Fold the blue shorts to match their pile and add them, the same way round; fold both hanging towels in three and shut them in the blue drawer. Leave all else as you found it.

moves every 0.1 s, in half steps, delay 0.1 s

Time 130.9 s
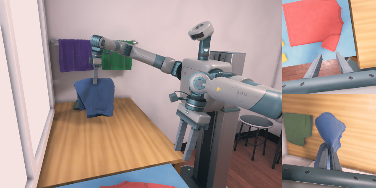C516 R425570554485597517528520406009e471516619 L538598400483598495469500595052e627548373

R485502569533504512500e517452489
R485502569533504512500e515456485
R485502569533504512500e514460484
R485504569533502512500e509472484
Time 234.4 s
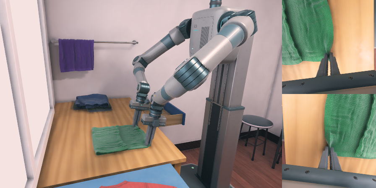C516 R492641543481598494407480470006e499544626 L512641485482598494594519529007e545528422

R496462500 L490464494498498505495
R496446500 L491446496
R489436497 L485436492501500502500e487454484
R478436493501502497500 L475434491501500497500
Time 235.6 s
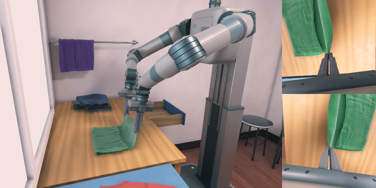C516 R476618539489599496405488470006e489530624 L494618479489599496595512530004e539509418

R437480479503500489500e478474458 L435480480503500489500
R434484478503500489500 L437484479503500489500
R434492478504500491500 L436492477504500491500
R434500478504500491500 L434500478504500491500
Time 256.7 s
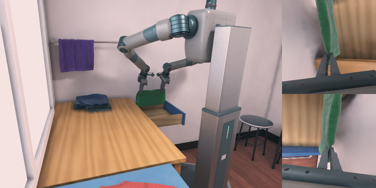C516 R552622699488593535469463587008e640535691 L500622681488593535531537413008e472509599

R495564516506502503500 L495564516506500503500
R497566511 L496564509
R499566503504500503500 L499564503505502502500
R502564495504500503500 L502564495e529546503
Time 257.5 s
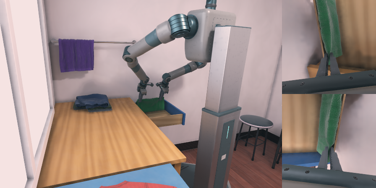C516 R551643702486591539469459586008e636545683 L499643684486591539530542414008e481526599

R515550456 L517550455
R518550452503502501500e496530471 L518548452
R518548452 L519548451
R518546452 L519548451
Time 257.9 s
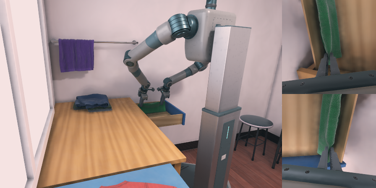C516 R553653695486591539469458586008e637551679 L502653677486591539530542414008e482533595

R518544452 L518544452
R517542455 L516542453
R516536458 L514536459
R514532463 L513532464
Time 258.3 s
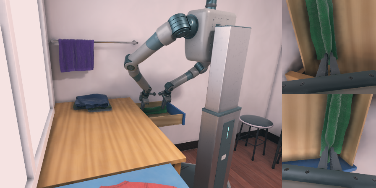C516 R556662686486591540470458586008e637556674 L505662668486591540530542414008e484539590

R512524471 L510524472
L507514483
hold
L503500496
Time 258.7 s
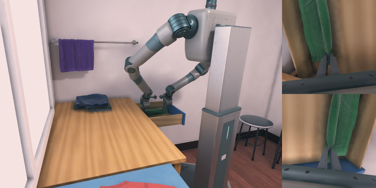C516 R558666681486591540470458585008e637559670 L506666663486591540530542414008e484543587

hold
hold
R502502495 L503502496501502502500
R502506492 L502504492
R503510489 L503508489
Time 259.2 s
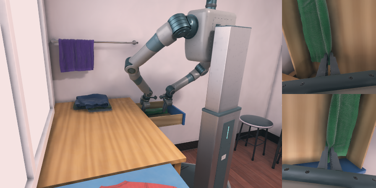C516 R558667681486591540470458586008e637559670 L507667663486591540530542414008e485544587

R504510491 L503508489
R504508491
R502502495501502502500
R501500497 L503500496
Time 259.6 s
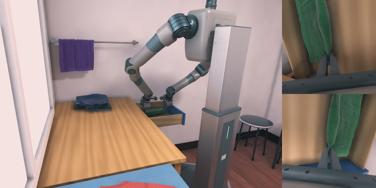C516 R558669679486591540470458586008e637560669 L507668662486591540530542414008e485545586

hold
hold
hold
R504496491500498500511 L504498491500500500512
R508494485497498499524 L506496486497500499524
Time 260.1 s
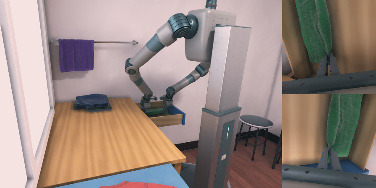C516 R558669679486591540470458586015e637561669 L507668661486591540530542414008e485545585

R509492479 L507494478e494492501
R509492479497500499500 L508494477497500499500
R508492477 L507494476497500499500
R510494477497500499500 L510494477497500499500
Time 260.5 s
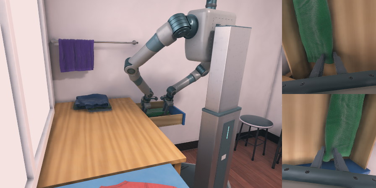C516 R560668676486591538470459586032e638561669 L508668658486591539530541414032e484544585

R510496477 L507494476497500499500
R510496477497500499500 L510494477497500499500
R510496477497500499500 L508496477497500499500
R509494475497500499503e499500503 L510496477497500499503
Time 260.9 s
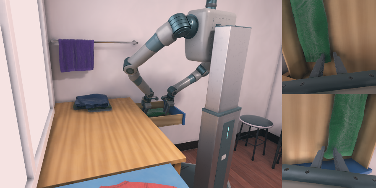C516 R561667673486592537469460587032e640561668 L509667654487592537530540413032e482544583

R509494475497500499500 L510496477497500499500
R508496477 L508496477497500499500
R506496486 L507496483
hold
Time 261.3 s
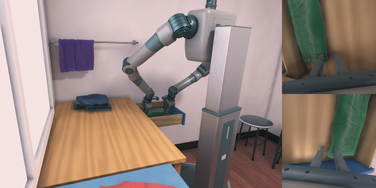C516 R562667669487592536469462587035e640561669 L511667651487592536530538413035e481544582

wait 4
R501498497
hold
hold
R504486491497500499500 L502484492
R507472483496500497503 L507468483497500499503
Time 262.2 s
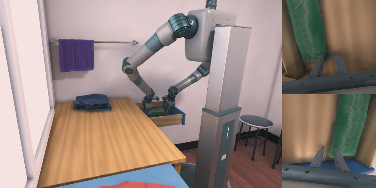C516 R563667668487592536469462587035e641561668 L511667650487593536530538412035e481544581

R508454477495500498500 L507452476495498498500
R508444473495500498500 L508442473495498498500
R509432475 L509434475495500498500e465456498
R508424477496500497500 L509424479e463450499
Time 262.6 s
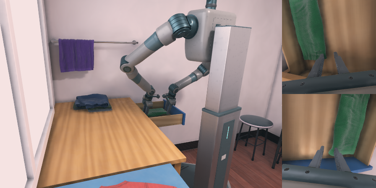C516 R564661665488593533469464588038e643560671 L512661647488593534531536412038e476540580

R507418483 L505418484497500499500e463446499
R505414488 L505414488e465448498
R502414492 L504412491e467448497
R502412495 L503412494e469448501
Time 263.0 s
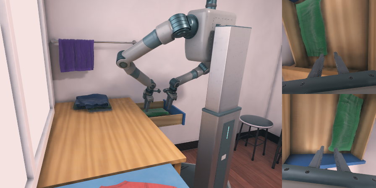C516 R565648662488594532468466589038e645556675 L513648644488594532531534411038e470532579

R504418495 L502416495
R504424498 L503424496
R503434496e493474522 L503434496
R501444497 L503444496
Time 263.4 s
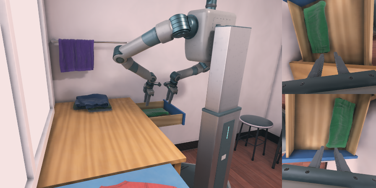C516 R565634661489594532468466589038e645552679 L513634643489594532531534411038e465523579

R501462497 L501464497
hold
L502494499
L502496499
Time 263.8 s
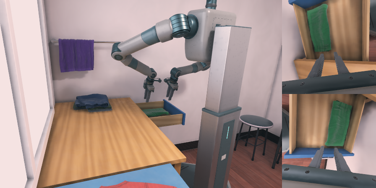C516 R565627661489594532468466589038e645549681 L513627643489594532531534411038e463519578

hold
hold
R493488513507502501500 L491488514508500502503
R484476529514502504504 L481476528514500504505
R472464546523502506500 L470464545523502506500
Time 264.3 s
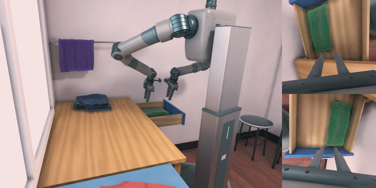C516 R565626661489594532469466589038e644549681 L513626644488594533531535412038e463519578

R466456556532502508504 L462454556532502508503
R461448564539504509500 L456446566538502512500e487500471
R460440569544504511503 L454440572542502512504e489502470
R457434573544506511500 L452434575545504512500
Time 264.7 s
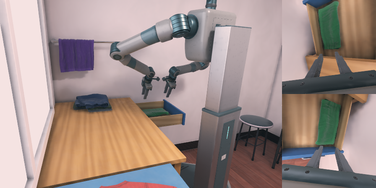C516 R559620670486587547471451582047e640548682 L507620652485587547529549418046e461518574

R456428571547504511500 L451430574545504512500
R459422567546504510500e449478507 L451424569546502514500
R460416562547504511500e447476507 L452414564546502514500
R461410555545504512500e447472507 L456408557545502512500
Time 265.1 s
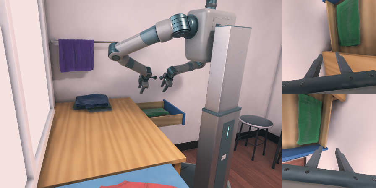C516 R552609682483571568477430567050e633545683 L499609665481571567523570433050e459519568

R463404549545504512500 L457404552545504512500
R465402546546506510500 L460400548545504512500e493506465
R468398542546506510500 L462400543546502514500e496510466
R466398534546504510500e465496489 L463396538546502514500e497512468
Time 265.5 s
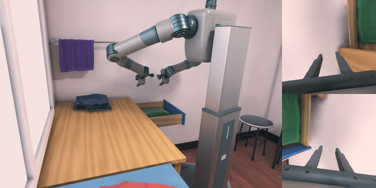C516 R545594691481550584483414547050e624541684 L491593675478550583517586453050e457521561

R468394528545504512500e493536470 L464394530546502514500e497514465
R474394519545504512500e511566453 L467392524545504512500e497512465
R480390513547506511500e510566450 L470390516545504512500e498510467
R481388508547504511500e500550457 L472386511545504512500e498508470
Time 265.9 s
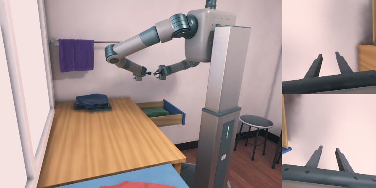C516 R539577697481526595490404524050e621544680 L485576681476526594510597476050e456522556

R480386501547504511500e489532467 L472386503546502514500e499508473
R480386497547504511500e482518475 L474386498546502514500e499508478
R481386490547504511500e475510479 L477386494546502514500e500506479
R483388480547504511500e475508479 L481390485545504512500e499504480
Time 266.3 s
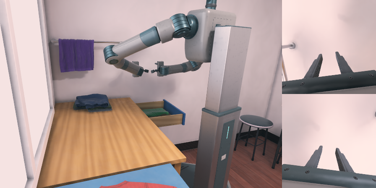C516 R536558698483499599496400498050e620550674 L480558682477499597503600502050e455523550

R485390472547504511500e478512475 L482390475545502512500e499502480
R488392464547504511500e480518470 L485392467545502512500e498502483
R489396458546504510500e483522468 L488392464545502512500e500502487
R491402457544504511500e487524466 L489400463543504513500e500500491
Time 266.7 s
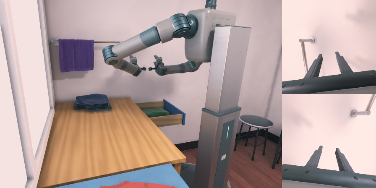C516 R532540694486473595502404472050e616552671 L476540679479473594496596527050e455523546

R492410459541504510500e488524465 L490410464541504512500e500500496
R495422464536504508500e492522468 L492422468535502511500e499498498
R496436471528502506500e493520474 L493434474527502508500e498496501
R499456480e496512484 L498456483
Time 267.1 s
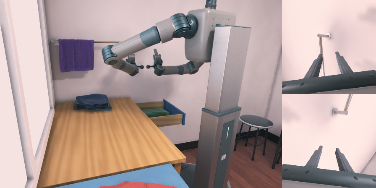C516 R530525687491450586505413451050e614556665 L473524673483450585491587549050e455522544

Re498506492 L500476491508500502500
hold
R504496500503500501500 L504496498
hold
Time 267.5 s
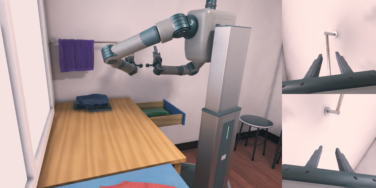C516 R530519685492444583506417445050e613558663 L473519671485444582489583555050e454522544

hold
hold
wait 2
R504498500 L507496501
hold
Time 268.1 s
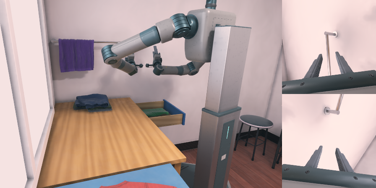C516 R530519685492444582506417444050e613557663 L473519671484444581489583555050e454522544

hold
R504498500 L504498500
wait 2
B502501503
B507502512
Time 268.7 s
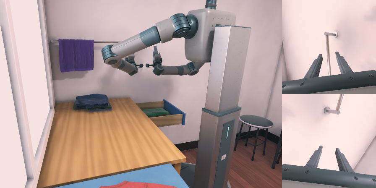C516 R530519685492444582506417444050e614557663 L473519671484444581489583555050e454522544

B515504526
B524507540
B531510552
B536513561
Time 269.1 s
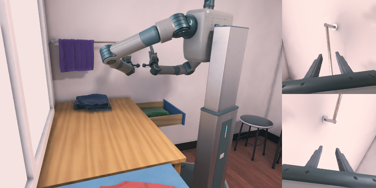C516 R517519683486444581510417444050e601557667 L461519665479444580485583554050e451522537

B540514568
B542515573
B543515576
B543516575
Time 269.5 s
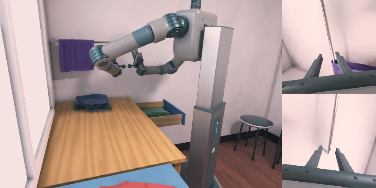C516 R477519672470444577521417448050e564557673 L426519643463444574475583550050e442522516

B541515571
B537513564
B532511556
B526509546
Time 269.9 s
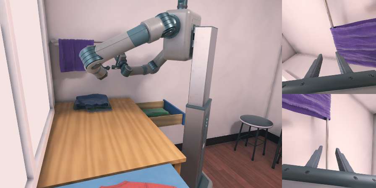C516 R443519653456444570530417452050e524558670 L399519616450444566466583544050e439522491

B519506533
B511503519
hold
R507498505
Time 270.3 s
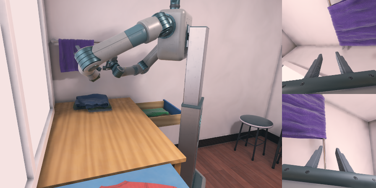C516 R423519637448444564536417457050e505558666 L383519594442444559461583540050e439522479

hold
hold
hold
hold
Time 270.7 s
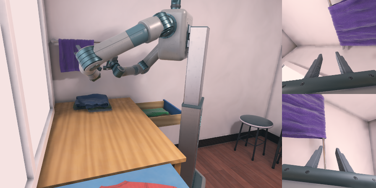C516 R424519638448444564536417457050e506558666 L385519595442444559461583540050e439522479

hold
hold
hold
hold
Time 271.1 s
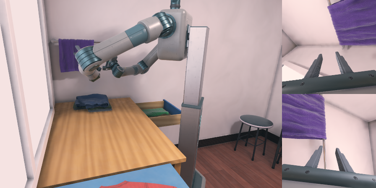C516 R423519638447444564536417457050e505558666 L384519595442444559461583540050e439522479

hold
hold
R503500501
R504506503e499508498 L504504503e499508503
R505516502e499518498 L504516503e499520503
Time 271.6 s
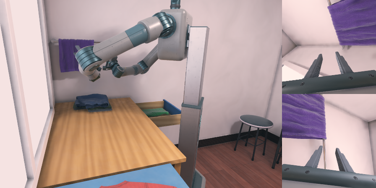C516 R423519638447444564536417457050e505558666 L384519595442444559461583540050e439522479

R504530503e497532499 L504530503e499534503
R503542501e497544499 L503542501e499546503
R503554501e499552498 L503554501e500554504
R503562501e503556496 L503562501e500560504
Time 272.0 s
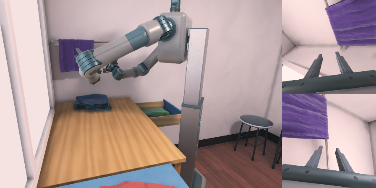C516 R423525638447444564536417457050e505562666 L384525595442444559461583540050e439527479

R503560501e501556497 L504560500e500558504
R504558503e501556497 L504558500e500558504
R504554503e499554498 L504554503e499556503
R504550503e499554498 L504550503e499554503
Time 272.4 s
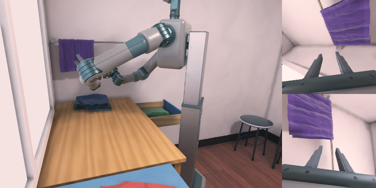C516 R423536638448444564536417457050e506571666 L384535595442444559461583540050e439536479

R503552501e499554498 L504550503e497554504
R503552501e499554498 L503550501e499554503
R504552500e497552499 L503550501e499554503
R504552500e499552498 L503550501e499554503
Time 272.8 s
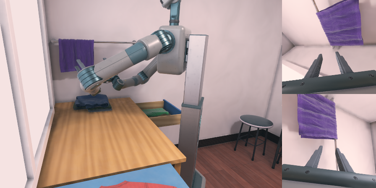C516 R423545638448444564536417457050e506581666 L384544595442444559461583540050e439545479

R503548501e497552499 L503548501e499552503
R503550501e499552498 L503550501e499554503
R503550501e499552498 L503550501e499554503
R503550501e499552498 L503550501e499554503
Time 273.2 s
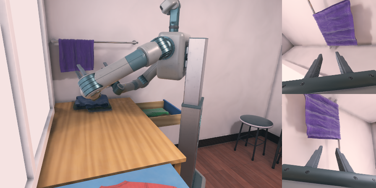C516 R423553638447444564536417457050e506589666 L384553595442444559461583540050e439554479

R504552503e500552500 L504550503e499554503
R504548503e498552501 L504548503e497552504
R504550503e498552501 L504550503e499554503
R503550501e497552499 L503550501e499554503
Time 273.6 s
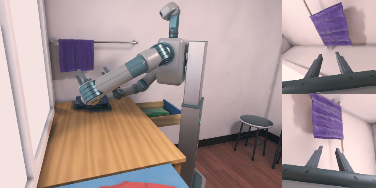C516 R423562638447444564536417457050e506598666 L384562595442444559461583540050e439563479

R503548501e497552499 L503548501e498552501
R503542501e496550500 L503540501e497548499
R503530501e496540500 L503528501e497538499
Re496524500 L503516501
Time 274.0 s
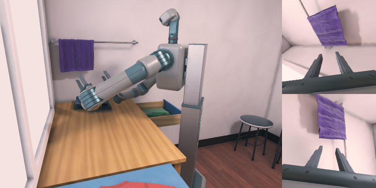C516 R423570638447444564536417457050e506607666 L384570595442444559461583540050e439572479

hold
hold
hold
R497500504 L496500509
R491500505e504508491 L485498519
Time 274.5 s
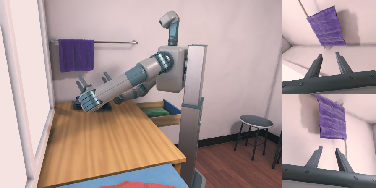C516 R423571638448444564536417457050e505610666 L384571595442444559461583540050e439574479

R484498508e506510486 L473498530
R480496509501502502500e507510483 L462498538501502502500
R474494511e502506483 L455498544
R472494511e498506483 L449496549
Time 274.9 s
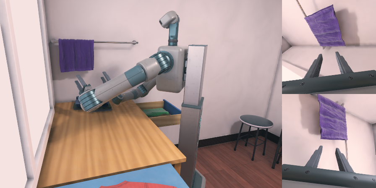C516 R421571639448443564536418457050e506611665 L380572599442444559461583540050e437575483

R470494511e496504484 L448498552
R470494511502502499500e496502484 L447498553500500500500
R469494514 L447498553
R469494514 L447496553501502502500
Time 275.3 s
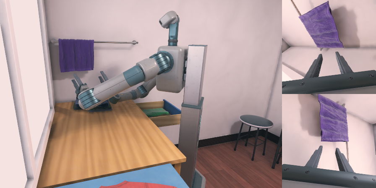C516 R415571641449443564536418456050e506612662 L371572607443443559460582541050e433576493

R468494512501500502500 L447498553
R468494512501502502500 L447498553
R468494512 L447498553502502499500
R469494514 L448496552
